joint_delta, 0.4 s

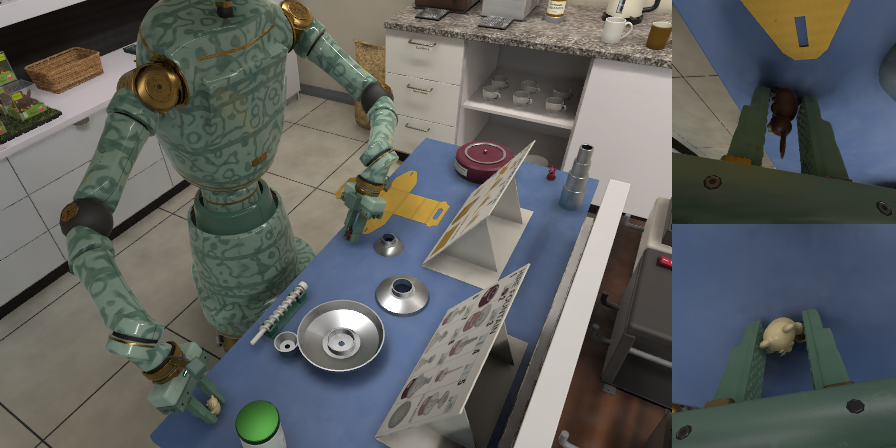R joints 40 60 -20 61 101 -74 155, 560 -573 680, 40 17 -90, 41 -91 1, 28. L joints 68 13 -72 81 98 -87 156, 501 -48 681, -14 -44 -89, 95 -31 1, 22. Torso joints 182. Base. Camera 1053 -792 1486, -48 60 -64, 81 59 -6

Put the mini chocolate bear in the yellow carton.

R499508501510505495509496 L505504499512505495511497
